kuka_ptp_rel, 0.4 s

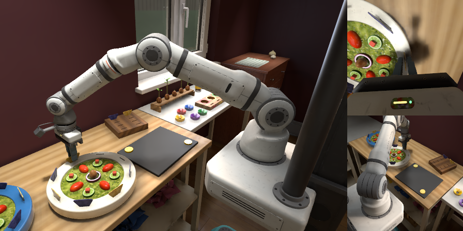R joints -35 61 64 0 55 -56, 624 399 868, -1 0 -100, 100 2 -1, 13. Torso joints 545. Base. Camera -101 689 1406, 56 -69 -45, -77 -64 3

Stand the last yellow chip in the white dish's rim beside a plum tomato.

PTP_REL {A1 -0.03, A2 -1.29, A3 0.33, A4 0.00, A5 0.94, A6 0.03}
GRIP(14.3)
